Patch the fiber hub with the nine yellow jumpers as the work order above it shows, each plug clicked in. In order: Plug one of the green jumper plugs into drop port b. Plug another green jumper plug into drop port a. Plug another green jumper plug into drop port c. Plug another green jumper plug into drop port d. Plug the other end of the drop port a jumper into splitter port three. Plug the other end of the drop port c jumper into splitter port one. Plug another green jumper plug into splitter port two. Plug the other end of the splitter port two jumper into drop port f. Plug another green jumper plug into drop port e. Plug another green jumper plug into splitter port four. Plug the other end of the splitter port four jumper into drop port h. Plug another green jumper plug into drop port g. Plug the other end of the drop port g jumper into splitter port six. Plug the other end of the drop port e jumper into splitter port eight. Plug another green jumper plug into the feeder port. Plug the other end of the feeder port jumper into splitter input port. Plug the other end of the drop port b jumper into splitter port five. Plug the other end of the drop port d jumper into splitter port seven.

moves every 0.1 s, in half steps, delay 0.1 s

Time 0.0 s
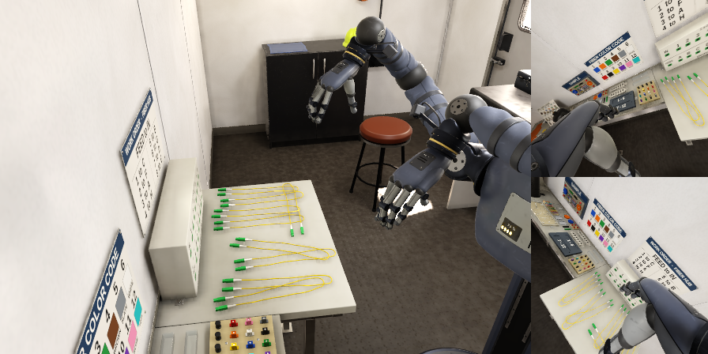C532 R543605496500600500410500457096t515488623i521606624m504606625r487607622l472604602e611601554 L567626415500600500590500543096t515512623i521394624m504394625r487393622l472396602e626589353

hold
R500496500 L500496500
R500488500e500488500 L500488500e500488500
R502476499e500476500 L502478499e500476500
R502466499e500466500 L502466499e500466500
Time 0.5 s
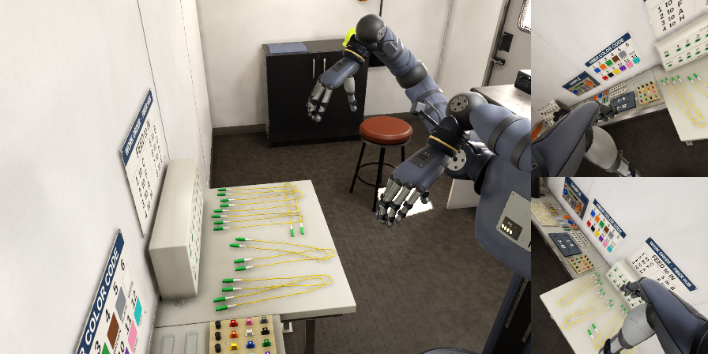C532 R543603496500600500410500457096t515488623i521606624m504606625r487607622l472604602e611600554 L567624415500600500590500543096t515512623i521394624m504394625r487393622l472396602e626588353

R502458499e499458498 L502456499e500460500
R502448499e501452497 L500448500e501456502
R500450500e501452497 L500452500e501456502
R500458500e500458500 L500458500e500458500
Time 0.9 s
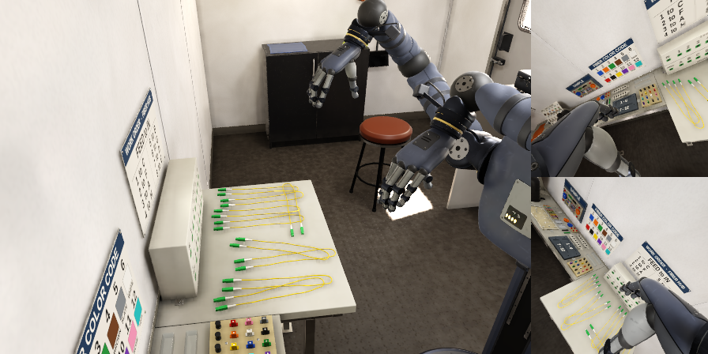C532 R544593496500600500410500457096t515488623i521606624m504606625r487607622l472604602e612591554 L567613415500600500590500543096t515512623i521394624m504394625r487393622l472396602e626579354

R500460500e500460500 L500460500e500458500
R500460500e500460500 L500460500e500460500
R500458500e500460500 L500458500e500460500
R500462500e500462500 L502460499e500460500
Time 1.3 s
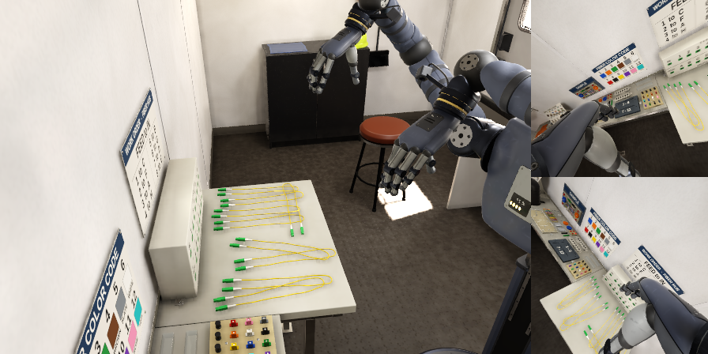C532 R543584496500600500410500457096t515488623i521606624m504606625r487607622l472604602e612581554 L567604415500600500590500543096t515512623i521394624m504394625r487393622l472396602e626570354

R500462500e500462500 L502462499e500460500
R502460499e500460500 L500460500e500460500
R502458499e500458500 L500460500e500460500
R500460500e500460500 L500460500e500460500
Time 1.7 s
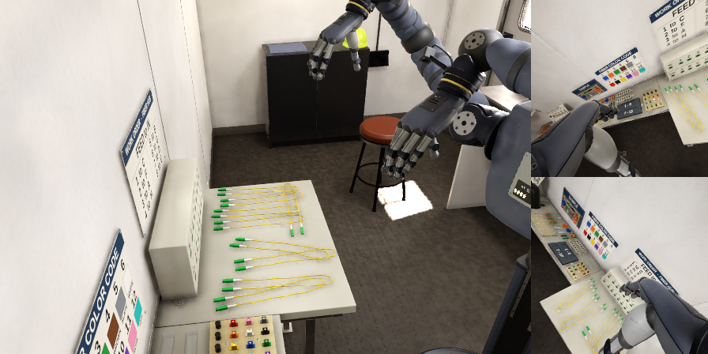C532 R543575496500600500410500457096t515488623i521606624m504606625r487607622l472604602e612572554 L567595415500600500590500543096t515512623i521394624m504394625r487393622l472396602e626561354

R500462500e498462501 L500462500e500462500
R500462500e500462500 L500462500e500462500
R500464500e500462500 L502464499e499462498
R500460500e500460500 L502460499e500460500
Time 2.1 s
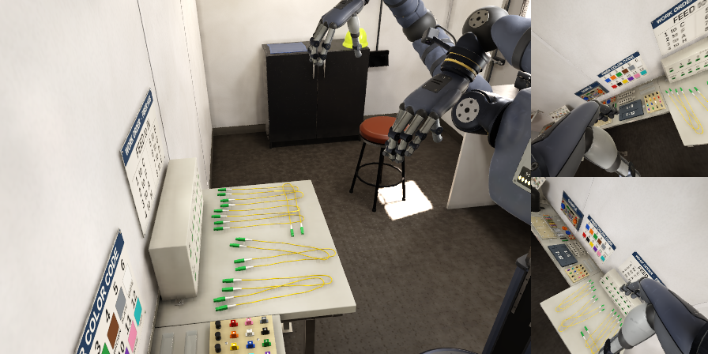C532 R543566496500600500410500457096t515488623i521606624m504606625r487607622l472604602e612564553 L567587415500600500590500543096t515512623i521394624m504394625r487393622l472396602e626552354

R502462499e498462501 L500462500e500460500
R502470499e497468504 L500470500e499464498
R500482500e498480505 L500482500e498474496
hold
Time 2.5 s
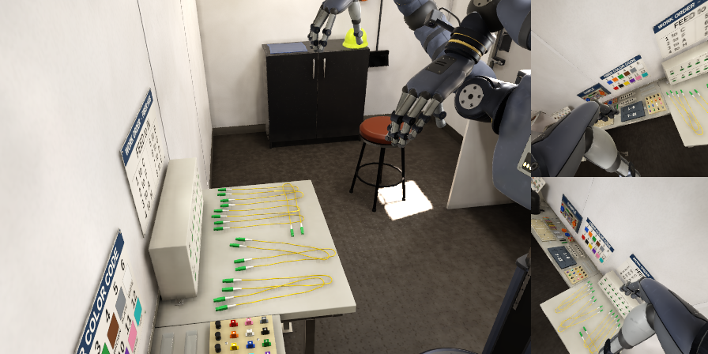C532 R543559496500600500410500457096t515488623i521606624m504606625r487607622l472604602e612556554 L567579415500600500590500543096t515512623i521394624m504394625r487393622l472396602e626543354

hold
hold
hold
hold
B500500499
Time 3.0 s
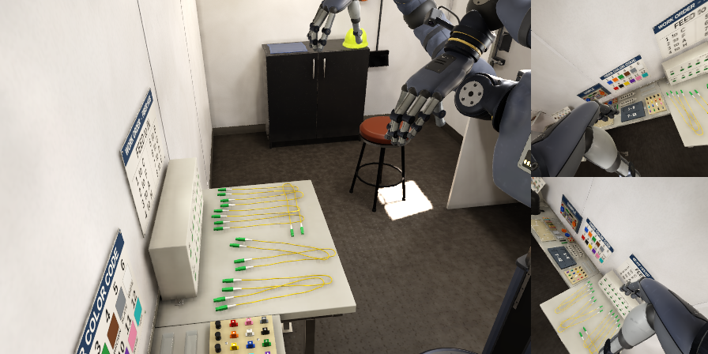C532 R543559496500600500410500457096t515488623i521606624m504606625r487607622l472604602e611555554 L567579415500600500590500543096t515512623i521394624m504394625r487393622l472396602e626542353

B500500493
B500500482
B500500469
B500500457
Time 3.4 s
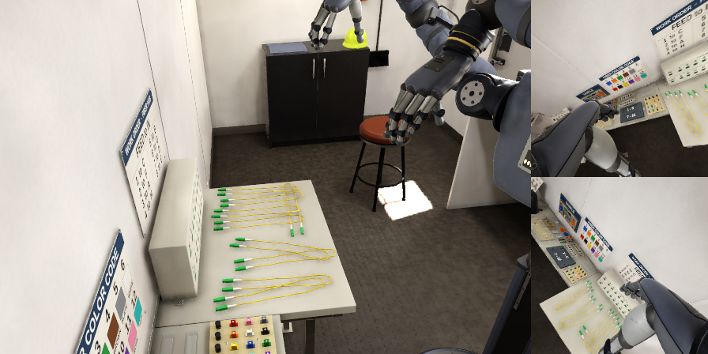C532 R545559498500600500409500459096t515488623i521606624m504606625r487607622l472604602e614555556 L566579417500600500591500541096t515512623i521394624m504394625r487393622l472396602e624542355

R503500505 B500500448
B500500440
R502498503 L502500503 B500500433
B500500428
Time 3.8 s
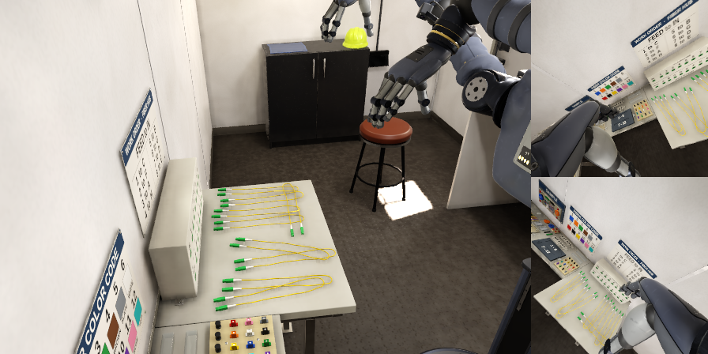C532 R555559518500600500404500474096t515488623i521606624m504606625r487607622l472604602e632555564 L564579434500600500596500527096t515512623i521394624m504394625r487393622l472396602e611542363

R503498500 B500500426
B500500425
B500500426
B500500429
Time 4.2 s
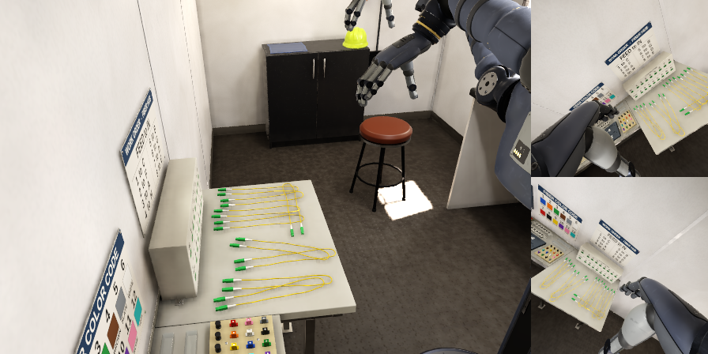C532 R575559543500600500400500496096t515488623i521606624m504606625r487607622l472604602e661555570 L565579459500600500600500504096t515512623i521394624m504394625r487393622l472396602e595542380

B500500434
B500500442
B500500451
R497500496 B500500460
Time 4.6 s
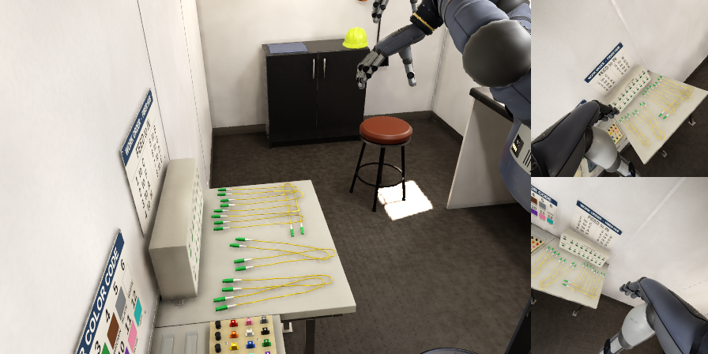C532 R599559562500600500401500516096t515488623i521606624m504606625r487607622l472604602e687555570 L571579482500600500599500484096t515512623i521394624m504394625r487393622l472396602e584542397

B500500471
R497500497 B500500483
R495498496 L498500495 B502500494
B510500500
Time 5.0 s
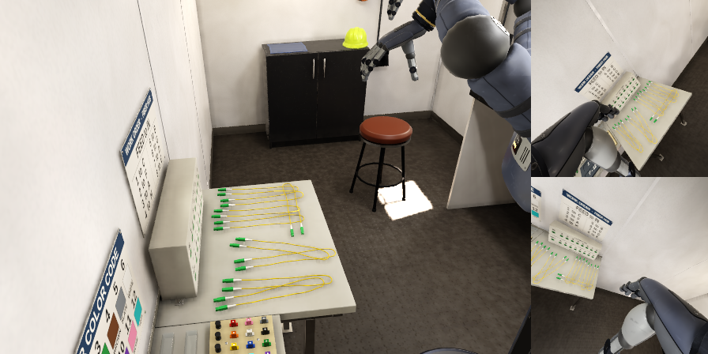C532 R610559568500600500403500526096t515488623i521606624m504606625r487607622l472604602e699555568 L575579491500600500597500474096t515512623i521394624m504394625r487393622l472396602e580542406

B523500501
L488502502 B536500501
R482506506 B547500501
B555500500
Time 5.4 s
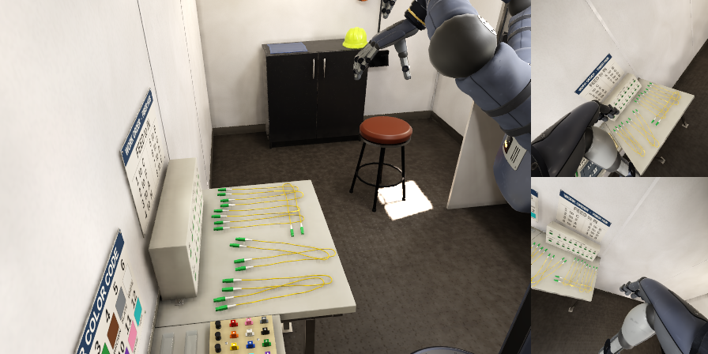C532 R603558569499600500403499526096t515488623i521606624m504606625r487607622l472604602e690555570 L568578492499600500597501474096t515512623i521394624m504394625r487393622l472396602e571542408

B559500500
B558500500
L506498496 B553500500
B544500500
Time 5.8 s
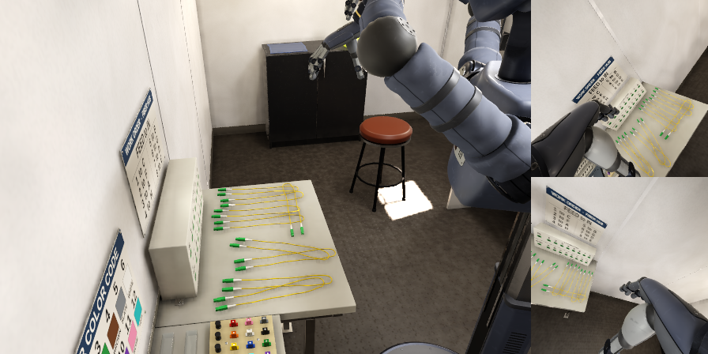C532 R575559577500600500403500526096t515488623i521606624m504606625r487607622l472604602e666555577 L540580500500600500597500474096t515512623i521394624m504394625r487393622l472396602e546542415

B533500500
B520500500
B508500501
B501500507
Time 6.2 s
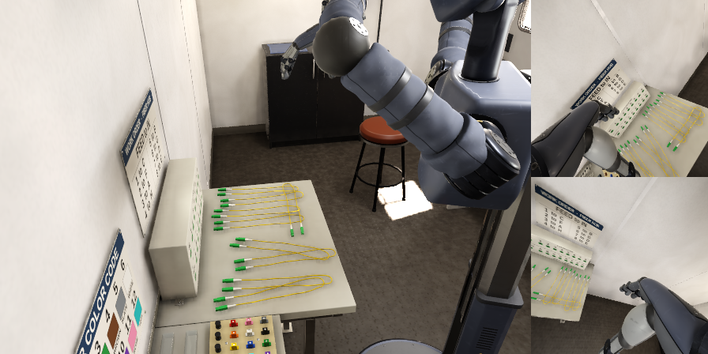C532 R560559581501600500403501526096t515488623i521606624m504606625r487607622l472604602e651555581 L525580504501600500597499474096t515512623i521394624m504394625r487393622l472396602e532542419

B499500517
B499500529
R491500496 B500500540
L488502497 B500500550
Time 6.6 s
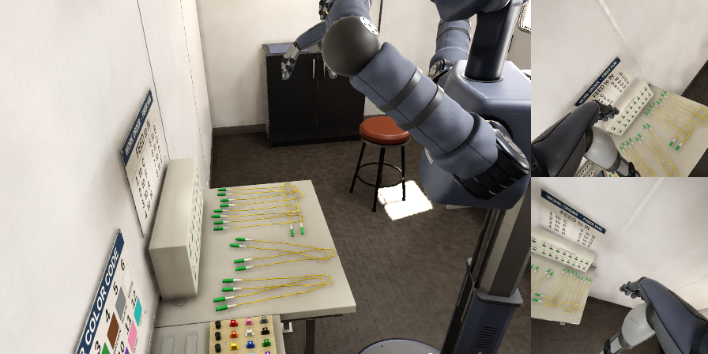C532 R557558577499600500402500521096t515488623i521606624m504606625r487607622l472604602e645555582 L526579499500600500598500479096t515512623i521394624m504394625r487393622l472396602e533542414

B500500557
L498500496 B500500563
B500500569
R505498496 B500500574
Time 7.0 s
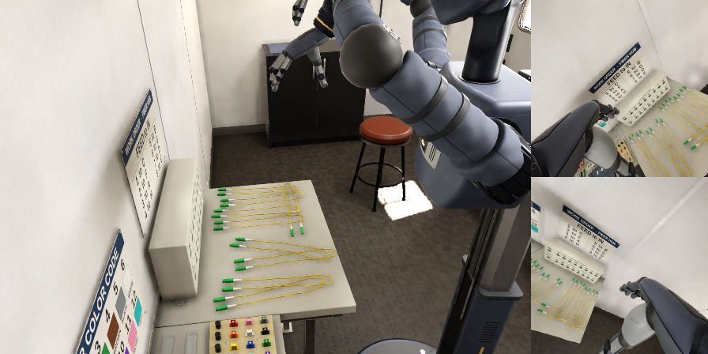C532 R534559563500600500400500504096t515488623i521606624m504606625r487607622l472604602e623554583 L517579481500600500600500496096t515512623i521394624m504394625r487393622l472396602e541542399

B500500576
B500500577
B500500577
L502500499 B500500575
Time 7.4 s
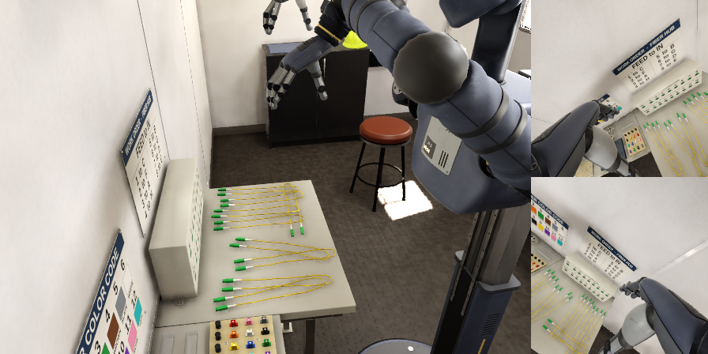C532 R512559539500600500402500481096t515488623i521606624m504606625r487607622l472604602e593554579 L515579455500600500598500519096t515512623i521394624m504394625r487393622l472396602e557542381

R504498499 B500500571
B500500566
B500500559
B500500551
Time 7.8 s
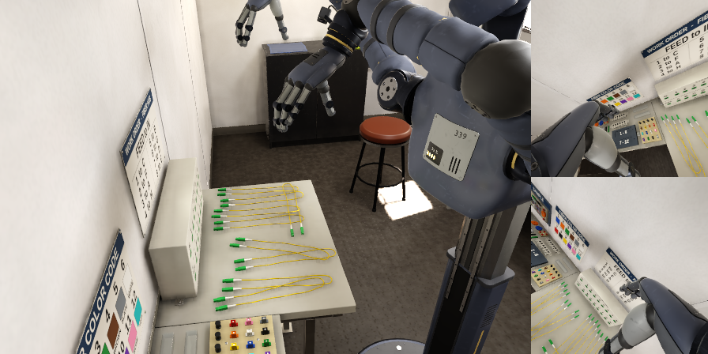C532 R496559512500600500409500460096t515488623i521606624m504606625r487607622l472604602e566554569 L518579430500600500591500541096t515512623i521394624m504394625r487393622l472396602e575542367

B500500542
R500502504 B500500532
L499500503 B500500521
B500500511
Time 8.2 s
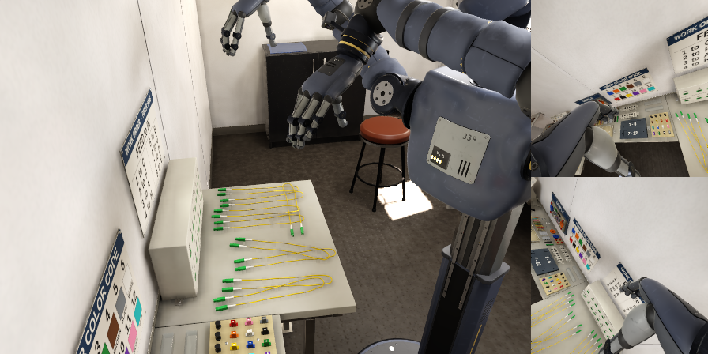C532 R490559494500600500415500448096t515488623i521606624m504606625r487607622l472604602e552554560 L522579416500600500585500552096t515512623i521394624m504394625r487393622l472396602e587542361

R502498506 L499500504
hold
L501500502
hold
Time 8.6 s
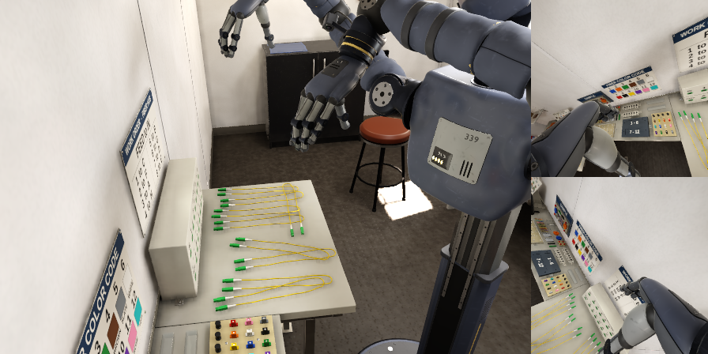C532 R489559492500600500416500446096t515488623i521606624m504606625r487607622l472604602e550555558 L523579414500600500584500554096t515512623i521394624m504394625r487393622l472396602e589542361

hold
hold
hold
hold
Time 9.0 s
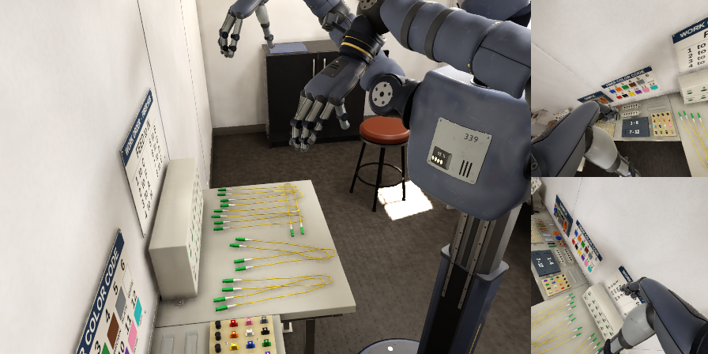C532 R489559492500600500416500446096t515488623i521606624m504606625r487607622l472604602e550555559 L523579414500600500584500554096t515512623i521394624m504394625r487393622l472396602e589542361

hold
E496508
E486526
E477542
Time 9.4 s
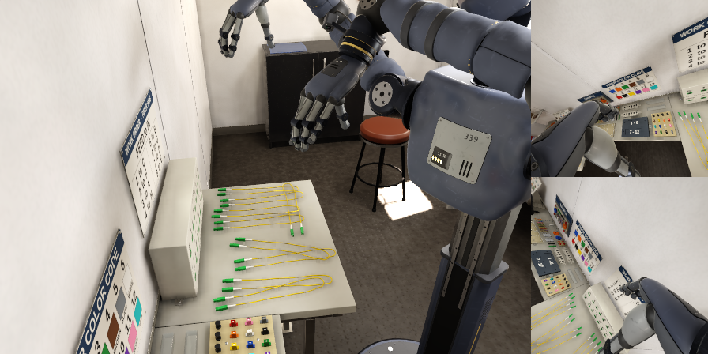C532 R489559492500600500416500446096t515488623i521606624m504606625r487607622l472604602e550555559 L523579415500600500584500554096t515512623i521394624m504394625r487393622l472396602e589542361

E477543
hold
hold
hold
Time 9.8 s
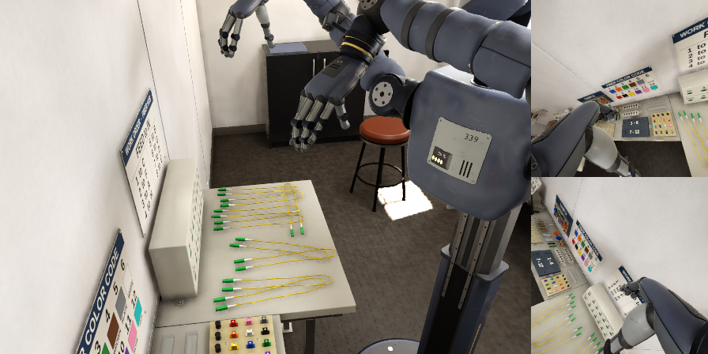C532 R489559492500600500416500446096t515488623i521606624m504606625r487607622l472604602e550555559 L523579414500600500584500554096t515512623i521394624m504394625r487393622l472396602e589542361

hold
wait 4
Ri498500500m500487500r500495501
Ri496500500m500461491r500472499l501485506
Ri495500500m501443468r501440477l505454502
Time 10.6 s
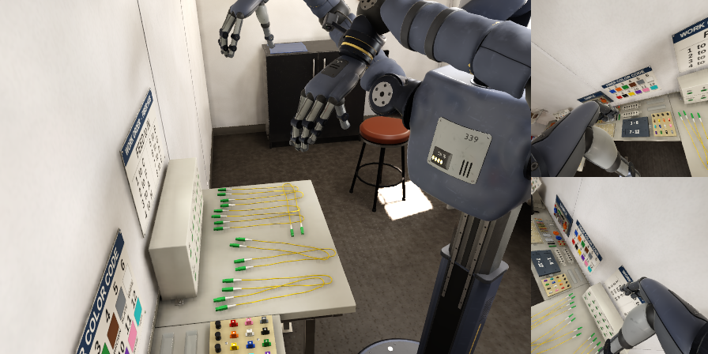C532 R489559492500600500416500446096t515488623i521606624m504604625r487606622l472604602e550555559 L523579414500600500584500554096t515512623i521394624m504394625r487393622l472396602e589542361

Rm502453453r502441452l507436478
Ri498500500m502476459r504465447l506452454
Rm501494478r502491466l504479458
Rl501499476
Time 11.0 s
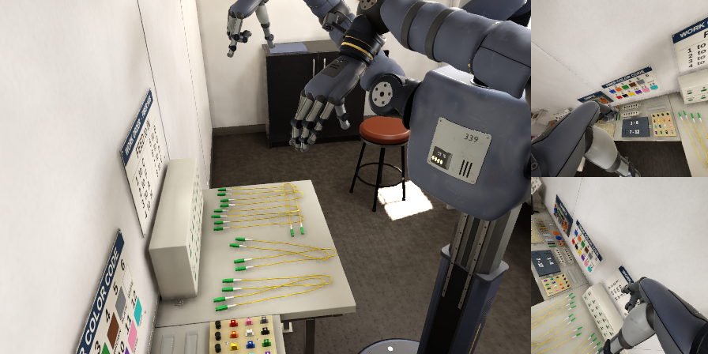C532 R489559492500600500416500446071t515488623i516604624m506545582r490540579l478540584e550555559 L523579414500600500584500554096t515512623i521394624m504394625r487393622l472396602e589542361

Rr500500497
hold
R498502501
R495508503499502498500l500500499
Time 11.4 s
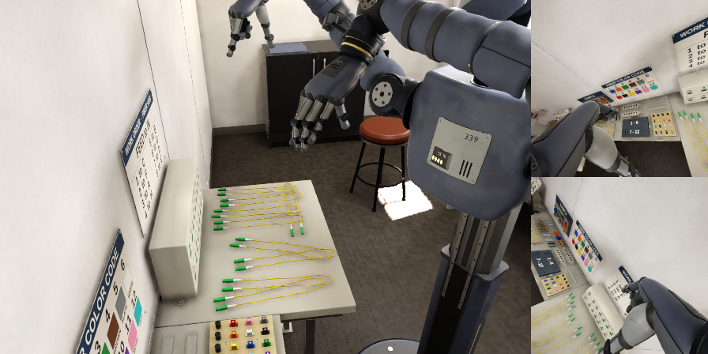C532 R489559492500600500416500446072t515488623i516605624m506544575r490540567l478539560e550555559 L523579414500600500584500554096t515512623i521394624m504394625r487393622l472396602e589542361

R491514504497504497500
R488518508496506495500e485524507
R485524509496506495500e479532507
R480532509493508494500e477538508
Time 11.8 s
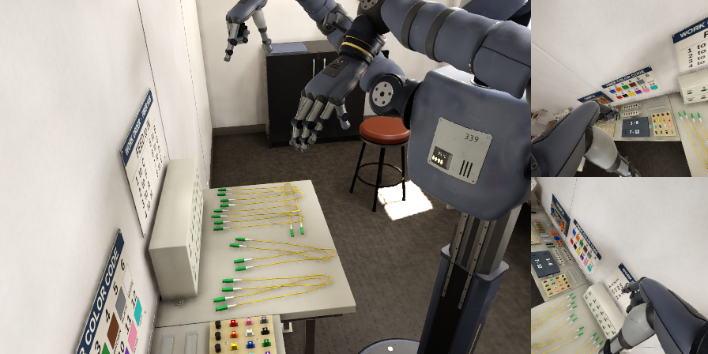C532 R487562493503600497414501449072t515488623i516605624m506544575r490540566l478539560e548558559 L523579414500600500584500554096t515512623i521394624m504394625r487393622l472396602e589542361

R476540509492510493500e475544507
R474546510491512491500e472552506
R473552508491512491500e472558506
R471558505490514489500e469566504
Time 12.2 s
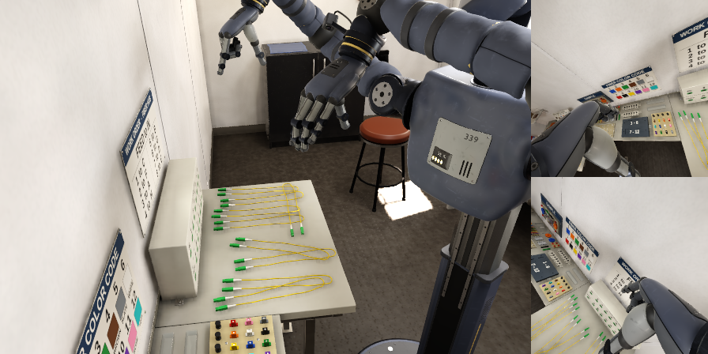C532 R482572495508599491410503456072t515488623i516605624m506544575r490540566l478539560e542567561 L523579414500600500584500554096t515512623i521394624m504394625r487393622l472396602e589542361

R472566502488516488500
R471572498488516488500
R471576494487518486500
R473582488489520485500
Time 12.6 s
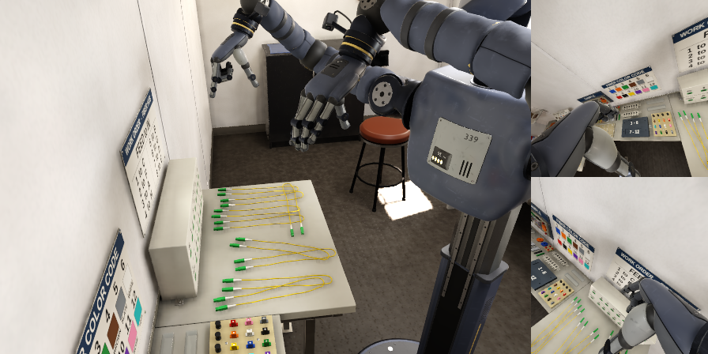C532 R476587495516597480406508466072t515488623i516605624m506544575r490540566l478539560e535583561 L523579415500600500584500554096t515512623i521394624m504394625r487393622l472396602e589542361

R476586482488520484500
R477588475486520484500
R481590469485520483500e480600465
R487592462485522483500e482604456
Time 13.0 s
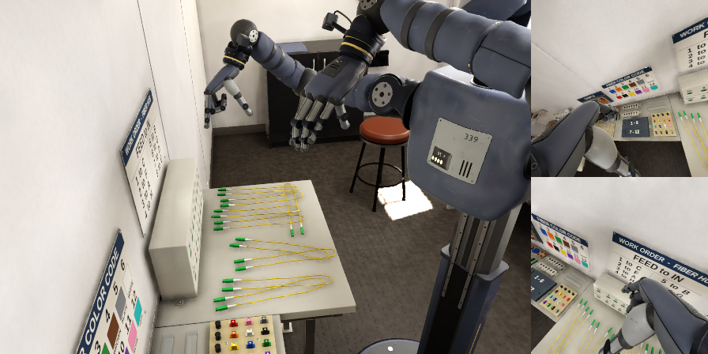C532 R470606490523591467404517480072t515488623i516605624m506544575r490540566l478539560e529604557 L523579414500600500584500554096t515512623i521394624m504394625r487393622l472396602e589542361

R490592454487522482500e488604450
R493592448486524480500e493600442
R497592442486526480500e499598436
R499598441491530480500e507598430
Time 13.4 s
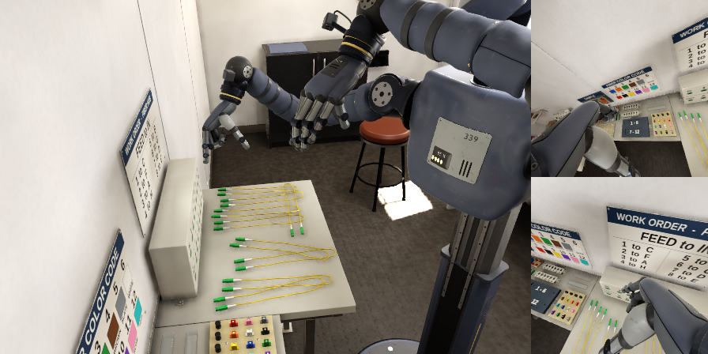C532 R469626479529583452405531495072t515488623i516605624m506544575r490540566l478539560e526627545 L523579415500600500584500554096t515512623i521394624m504394625r487393622l472396602e589542361

R496606444495538480500e518594425
R494614454501546484500e529588429
R493618470508552488500e538578438
R493612485514552491500e542566448
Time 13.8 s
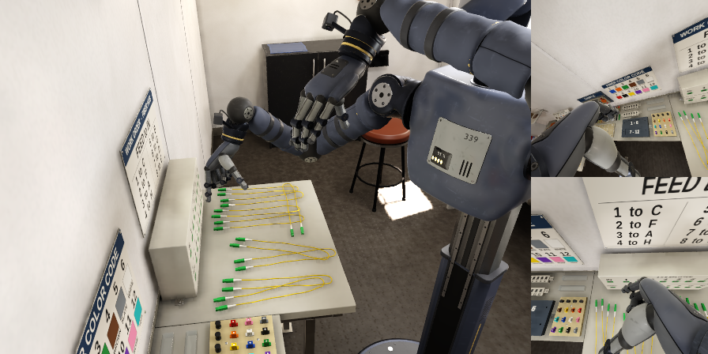C532 R467650468524577441413544522072t515488623i516605624m506544575r490540566l478539560e530648530 L523579414500600500584500554096t515512623i521394624m504394625r487393622l472396602e589542361

R496602500515550495500e543552456
R501594511520550500500e545546464
R506586517521546503500e547540469
R509576520520542506500e546536472
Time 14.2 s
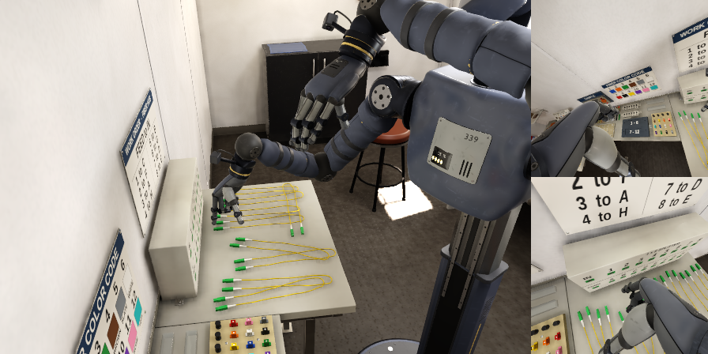C532 R466673468504584446430541559072t515488623i516606624m506544575r490540566l478539560e540661519 L523579414500600500584500554096t515512623i521394624m504394625r487393622l472396602e589542361

R512566521519540509500e545532474
R516558521520538510500e546528476
R521548521520534510500e545524477
R523540520518530511500e543522478
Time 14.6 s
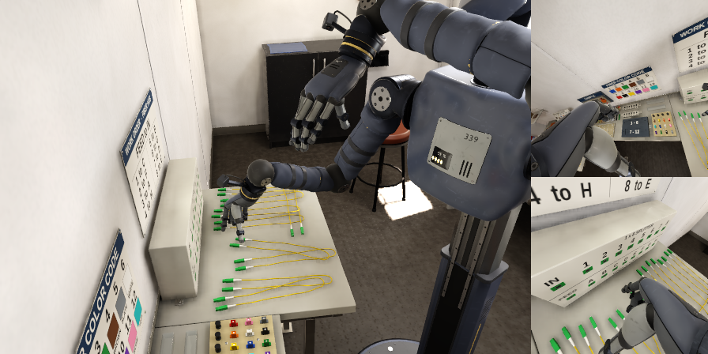C532 R468688473484590460449527582072t515488623i516606624m506544575r490540566l478539560e550668514 L523579414500600500584500554096t515512623i521394624m504394625r487393622l472396602e589542361

R522532519517526512500e541518479
R521526517514524511500e538514482
R522522514512522512500e534512484
R520516510512518512500e533512485
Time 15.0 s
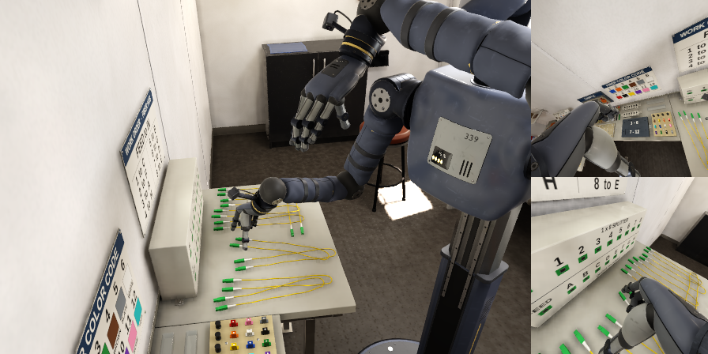C532 R473694478470592476465513593072t515488623i516606624m506544575r490540566l478539560e559672509 L523579414500600500584500554096t515512623i521394624m504394625r487393622l472396602e589542361

R518510509511514510500e527510487
R517508508509512509500e524506489
R514506507508510507500e520504491
R511504506505508506500e515504493
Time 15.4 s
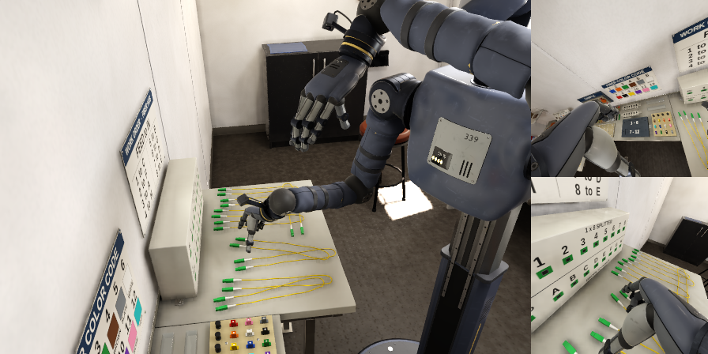C532 R476697480460591486474503597072t515488623i516606624m506544575r490540566l478539560e566674506 L523579414500600500584500554096t515512623i521394624m504394625r487393622l472396602e589542361

R508502503504506505500e511504495
R504502500
hold
R500500500
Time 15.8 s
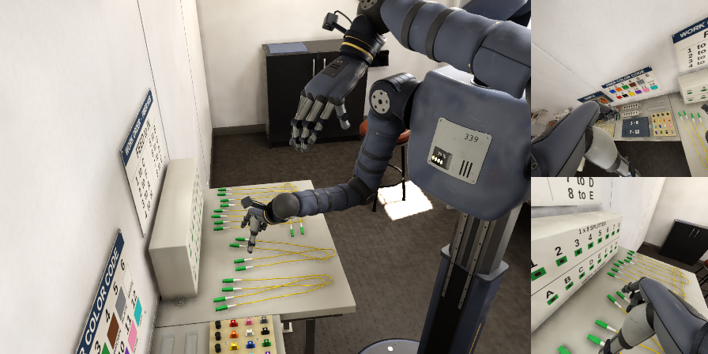C532 R478697481457590490478500597072t515488623i516606624m506544575r490540566l478539560e568675505 L523579414500600500584500554096t515512623i521394624m504394625r487393622l472396602e589542361

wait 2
R500518500t500506502i499494502
R502538499t500512501i499489501
R504552498i500488501e506498513
R502556499t500511499i500489497e496496524
